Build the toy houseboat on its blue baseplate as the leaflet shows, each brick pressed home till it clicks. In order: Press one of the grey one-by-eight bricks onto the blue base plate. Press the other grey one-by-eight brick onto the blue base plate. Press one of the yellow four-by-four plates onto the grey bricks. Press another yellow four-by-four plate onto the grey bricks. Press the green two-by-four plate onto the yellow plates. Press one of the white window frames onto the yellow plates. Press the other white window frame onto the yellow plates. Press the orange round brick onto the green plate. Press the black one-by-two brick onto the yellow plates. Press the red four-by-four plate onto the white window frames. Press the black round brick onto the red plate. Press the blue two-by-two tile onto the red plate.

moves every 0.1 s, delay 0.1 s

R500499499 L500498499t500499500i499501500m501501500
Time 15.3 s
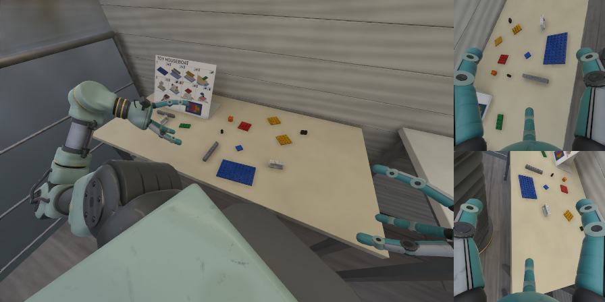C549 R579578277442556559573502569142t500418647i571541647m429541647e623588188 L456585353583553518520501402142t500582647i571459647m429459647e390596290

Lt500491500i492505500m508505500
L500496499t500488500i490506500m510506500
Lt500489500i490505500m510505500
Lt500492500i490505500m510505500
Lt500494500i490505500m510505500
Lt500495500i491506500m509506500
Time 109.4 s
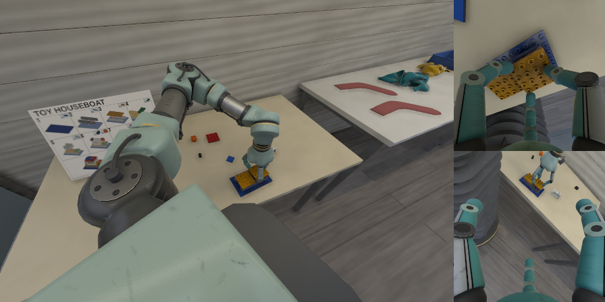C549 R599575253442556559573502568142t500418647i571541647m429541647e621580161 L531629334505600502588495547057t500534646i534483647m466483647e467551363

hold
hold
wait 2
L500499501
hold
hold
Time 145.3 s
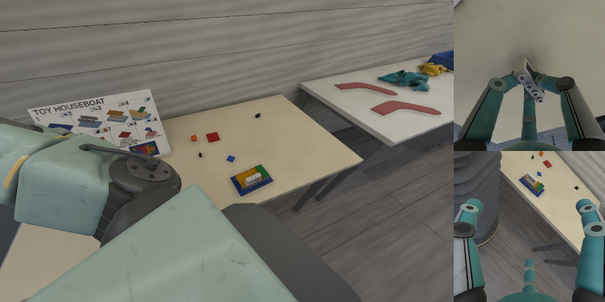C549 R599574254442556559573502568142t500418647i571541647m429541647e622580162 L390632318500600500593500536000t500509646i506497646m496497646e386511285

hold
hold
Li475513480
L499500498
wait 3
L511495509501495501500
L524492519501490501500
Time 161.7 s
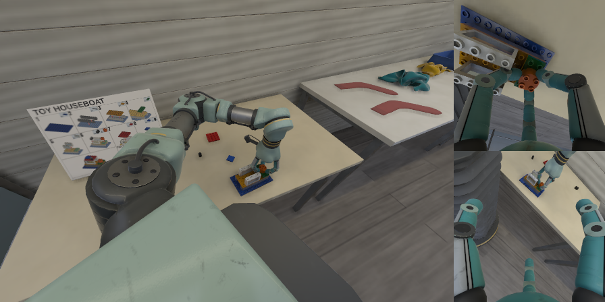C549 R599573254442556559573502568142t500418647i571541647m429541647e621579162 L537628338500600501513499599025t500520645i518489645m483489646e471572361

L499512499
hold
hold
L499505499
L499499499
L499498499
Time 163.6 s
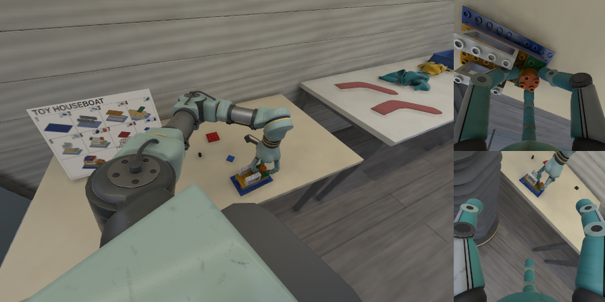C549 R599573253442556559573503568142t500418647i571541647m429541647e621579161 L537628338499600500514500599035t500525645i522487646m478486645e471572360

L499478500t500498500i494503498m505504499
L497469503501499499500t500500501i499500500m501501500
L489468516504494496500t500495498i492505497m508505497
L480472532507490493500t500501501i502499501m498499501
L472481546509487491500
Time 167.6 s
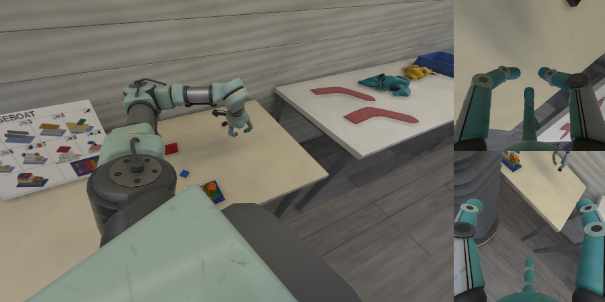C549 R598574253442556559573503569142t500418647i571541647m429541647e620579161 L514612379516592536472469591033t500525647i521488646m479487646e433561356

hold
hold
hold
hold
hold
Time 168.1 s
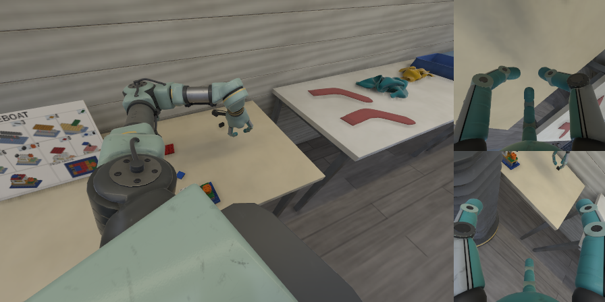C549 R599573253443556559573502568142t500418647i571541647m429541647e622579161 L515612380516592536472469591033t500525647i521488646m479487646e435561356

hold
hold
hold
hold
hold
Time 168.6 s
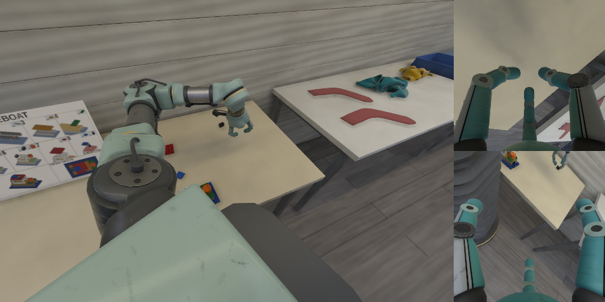C549 R599573253442556559573502569142t500418647i571541647m429541647e621579161 L515612380516592536472469591033t500525647i521488646m479487646e435561356

hold
L492503513497497500500
L484508527493493501500
L475513545490489502500
L471515555488486503500
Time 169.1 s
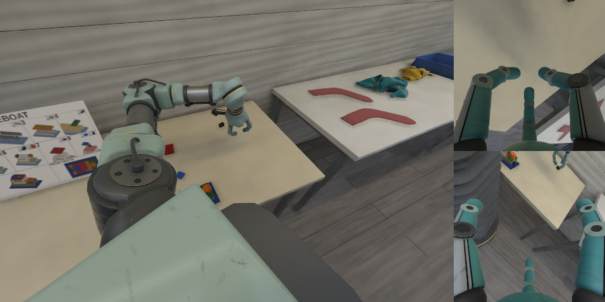C549 R599573253442556559573502568142t500418647i571541647m429541647e621579162 L512614385514594532468473591033t500525647i521488646m479487646e434561356

L470514562487485504500
L471512563486484504500
L473512558486486503500
L473515552486487503500
L475518543487488503500
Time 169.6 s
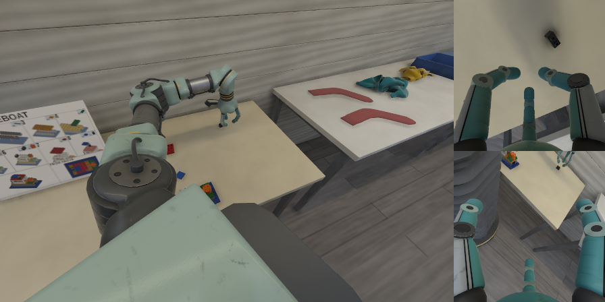C549 R599573253442556559573503568142t500418647i571541647m429541647e621579161 L500621410504599514450490586033t500525647i521488646m479487646e443563358

L479523533489489503500
L486522522491491502500
L492515511
hold
hold
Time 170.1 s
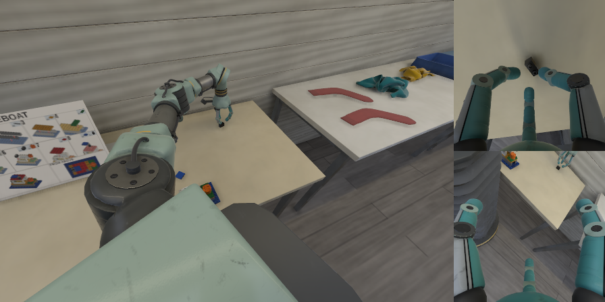C549 R599573253442556559573503568142t500418647i571541647m429541647e621579161 L493629421500600499440501580033t500525647i521488646m479487646e456565361

hold
hold
L500507499500497500500
L500515499500494500500
L500520499500494500500
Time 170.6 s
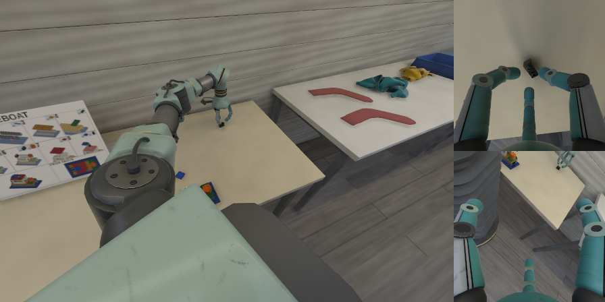C549 R599573253442556559573502568142t500418647i571541647m429541647e621579161 L493630421500600500439500579033t500525647i521488646m479487646e456565361

L499519499
L500512499
hold
hold
Lt500496500i497502500m503502500
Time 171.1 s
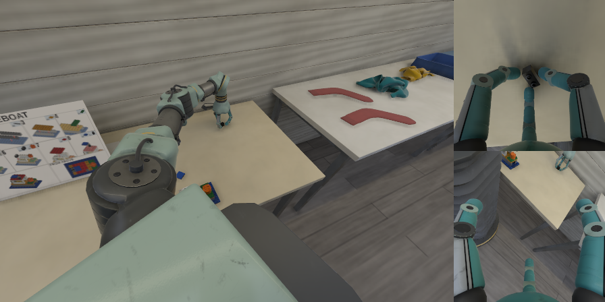C549 R599573253442556559573503568142t500418647i571541647m429541647e621579161 L493637421500600500435500576033t500525647i521488646m479487646e458569360

Lt500488500i490506500m510506500
Lt500488500m510506500
Lt500497499i497502499m504502499
L499499498t500491494i489507493m512508492
Lt500482489i480513485m521514484
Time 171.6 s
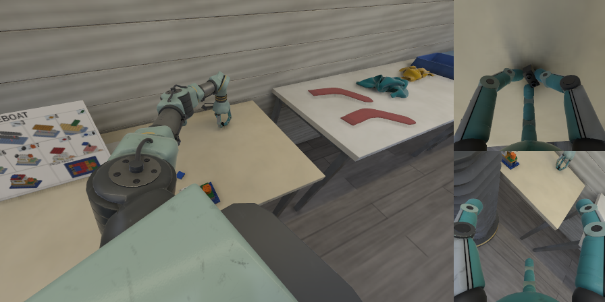C549 R599573253442556559573502568142t500418647i571541647m429541647e621579161 L493637421500600500435500576021t500518648i515490647m484489648e458569360

Lt500478487i479514484m524517482
Li486514488m516515487
Lt500476487i489515491m511516491
L500495499t500478488i489516491
L500492499i489517491m510517491
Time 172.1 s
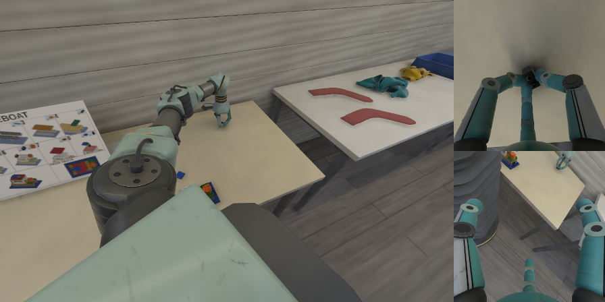C549 R599573253442556559573503568142t500418647i571541647m429541647e621579161 L493637421500600500435500576009t500517646i506491642m494491642e458569360

L499486499
L499483498t500477487i491517490m509518490
L499485498
hold
Li492518490m508518491
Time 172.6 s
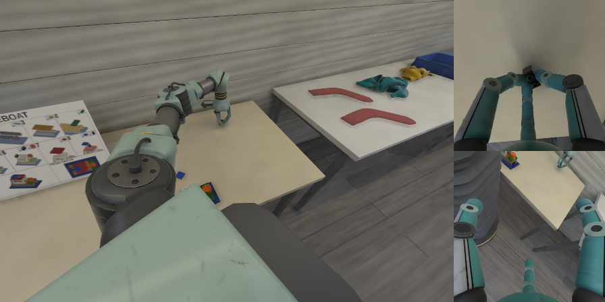C549 R599573253442556559573502568142t500418647i571541647m429541647e621579161 L493632421500600500435500576009t500518646i506492643m494492643e457566361

hold
Lt500476486i493518490m507518491
hold
L503494495501503500500i494518491m506518492
L509486487503508499500
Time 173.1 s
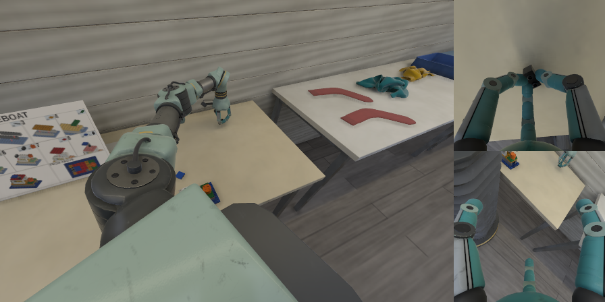C549 R599573253442556559573503568142t500418647i571541647m429541647e621579161 L493632421500600500435500576009t500518646i506493643m494493643e457566360

L517479476506513499500i495519492m504518492
L524476464508518499500
L530477456508521499500t500475485i496519492m503519492
L534479452508523499500
L536481451508524499500
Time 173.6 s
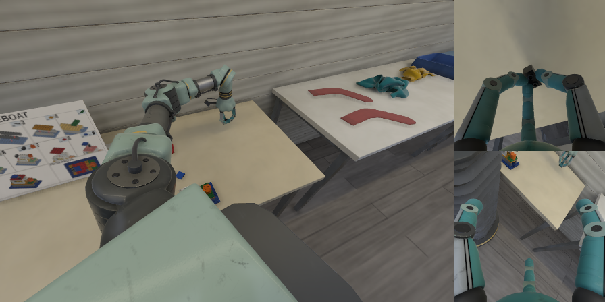C549 R599573253442556559573502569142t500418647i571541647m429541647e621579161 L502624410502600509453493588009t500519646i506493643m493493643e445563359

L537483451508524499500
L537484451508523499500
L537485451508523499500
L537486450508523499500t500474485i497519492m503518493
L537487450508524499500
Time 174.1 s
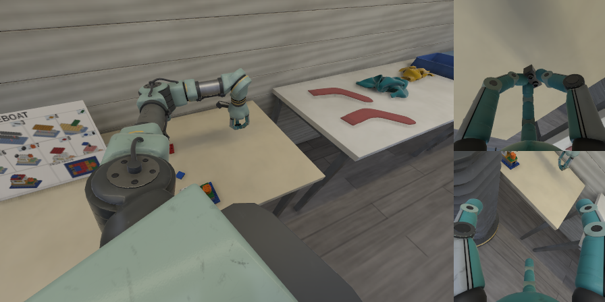C549 R599573253442556559573503569142t500418647i571541647m429541647e621579161 L518618390508598520485481597009t500519646i506493643m493493643e445562359

L538487451508524498500
L539487451508524498500
L539488452508523498500
L539489451508523498500
L535490455507521498500
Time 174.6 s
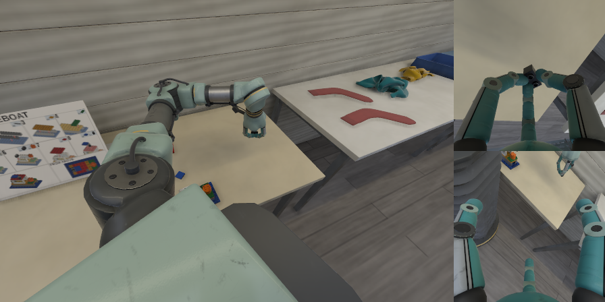C549 R599573253442556559573503569142t500418647i571541647m429541647e621579161 L534613369518594527518469593009t500519646i506494643m493493643e455563361

L530491461505519498500t500473484m502518493
L521494472503513499500
hold
L504498494501503500500
hold
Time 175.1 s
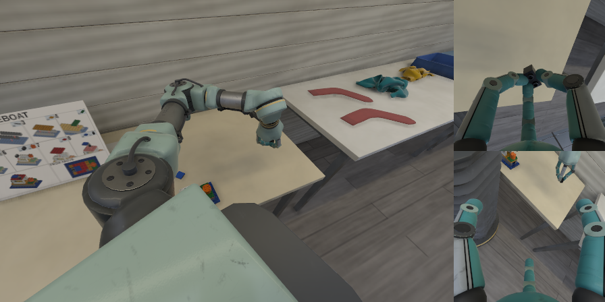C549 R599573253442556559573503568142t500418647i571541647m429541647e621579162 L545610357526592529537463585009t500519646i506493643m493493643e463563362

hold
hold
B497501500
Lt500473483i498518493m502518494 B490504500
L498498499 B478507500
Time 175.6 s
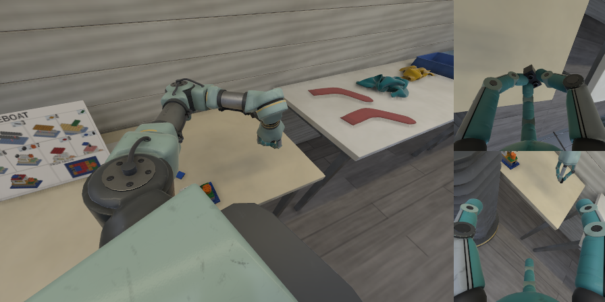C549 R598574253442556559573503569142t500418647i571541647m429541647e620579161 L544611356526592529538463585009t500519646i506493643m493493643e462563361

B466511500
B455515500
B447519501
B441520501
B438521500
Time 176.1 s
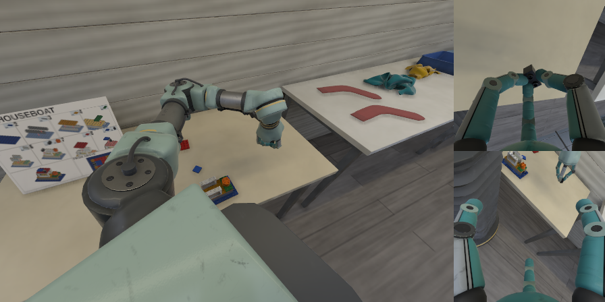C549 R598573253442556559573502569142t500418647i571541647m429541647e621579161 L544610356526592529537463585009t500519646i506493643m493493643e463563362

B436522500
B437522500
B440520501
B446518501
B454516500
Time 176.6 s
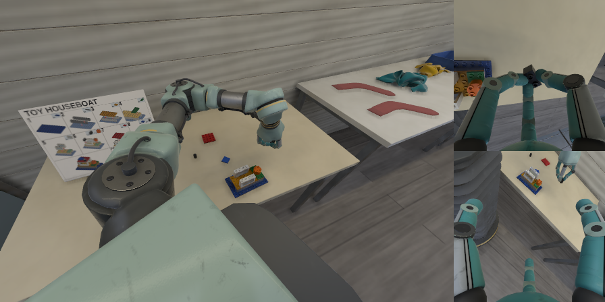C549 R599573254443556559573502568142t500418647i571541647m429541647e622579162 L545610357526592529537463585009t500519646i507493643m493493643e464563362

B463513500
B474509500
B487504500
hold
hold
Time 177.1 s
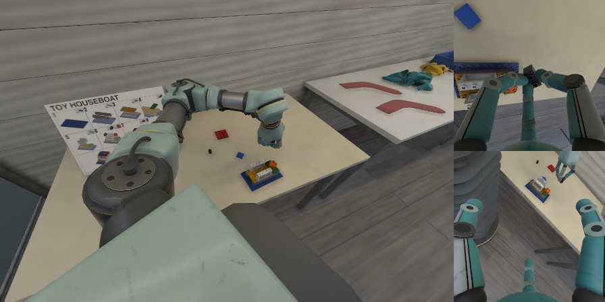C549 R600573254443556559573502568142t500418647i571541647m429541647e623580162 L546610357526592529537463585009t500519646i507493643m493493643e465563362

hold
hold
hold
hold
hold
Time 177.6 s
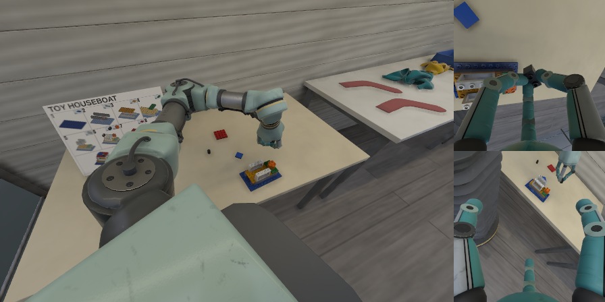C549 R599573253442556559573502569142t500418647i571541647m429541647e621579161 L545610357526592529537463585009t500519646i507493643m493493643e463563362

hold
hold
hold
hold
L493501493499504503500
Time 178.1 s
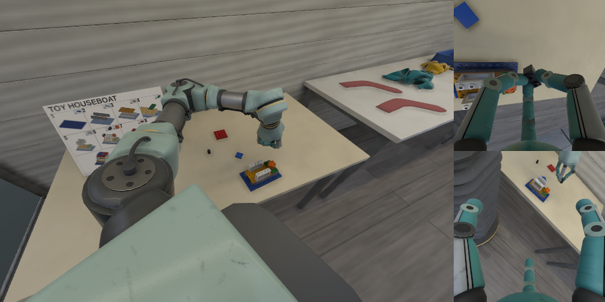C549 R599573253442556559573503569142t500418647i571541647m429541647e621579161 L545610357526592529537463585009t500519646i507493643m493493643e463563362

L486504487498508506500
L478507478497513509500
L474508473497516510500
L471507468497519511500
L471505465497520510500
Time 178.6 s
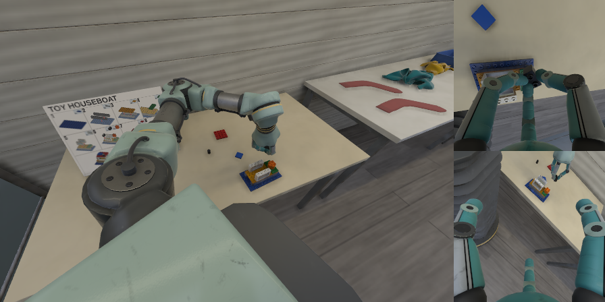C549 R599573253442556559573502569142t500418647i571541647m429541647e621579161 L537613348519596521556471578009t500519646i507493643m493493643e460562362

L470503463496521510500
L471500464495521509500
L473500467493520509500
L476503472492519509500
L480514479491518509500
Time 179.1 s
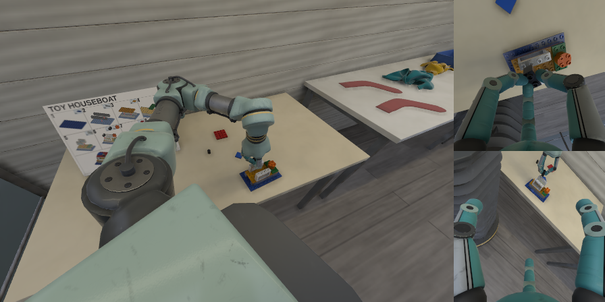C549 R599573253442556559573502568142t500418647i571541647m429541647e621579162 L526614334512599511578484561009t500519646i507493643m493493643e458561362

L485526485492517508500
L493534493494512506500
L498533498
L501523500
hold
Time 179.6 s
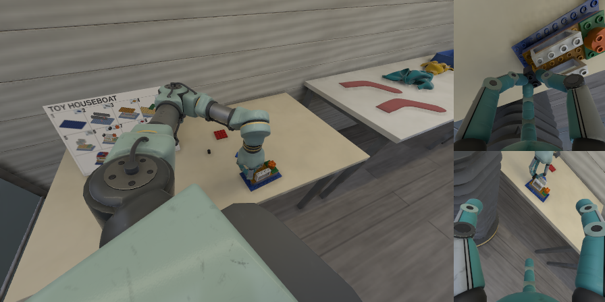C549 R599573253442556559573503568142t500418647i571541647m429541647e621579161 L522626330504600500589496546009t500519646i507493643m493493643e457565361

hold
hold
hold
L502499501
L504500502500501500500
hold
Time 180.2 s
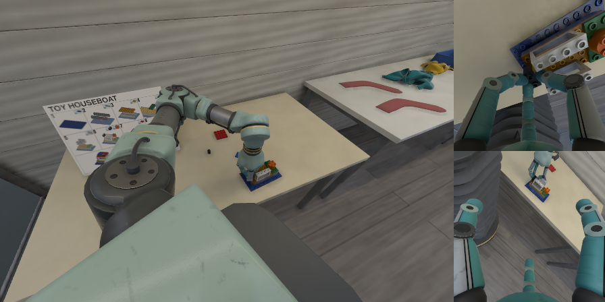C549 R599573253442556559573502568142t500418647i571541647m429541647e621579162 L522628330504600501589496546009t500519646i507493643m493493643e457566361

hold
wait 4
L500500499
hold
L499501499
L499501499
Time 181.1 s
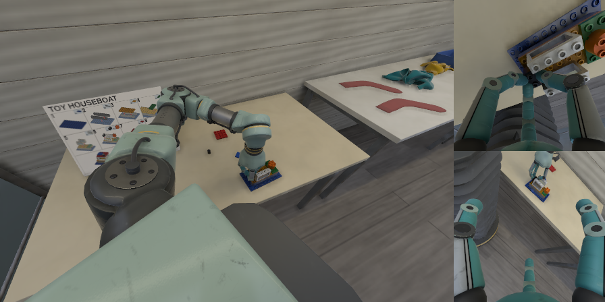C549 R599573253442556559573502568142t500418647i571541647m429541647e621579161 L523628330504600500589496545009t500519646i507493643m493493643e458567361

L499502500
L499502500
L499504500
L499506500
L499507500
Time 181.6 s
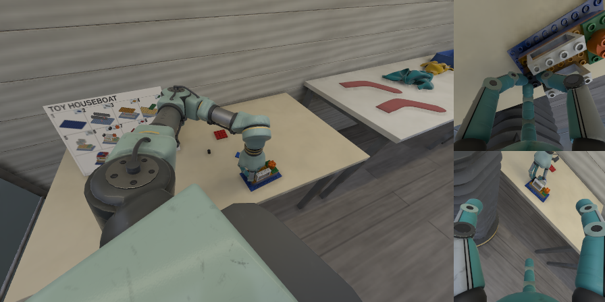C549 R599573253442556559573502568142t500418647i571541647m429541647e621579162 L523629330504600500589496545009t500519646i507493643m493493643e458567361

L499507500
L499507500
hold
hold
L499502500t500477489i483512487m517513486
L499498500t500482492i487510490m513510490
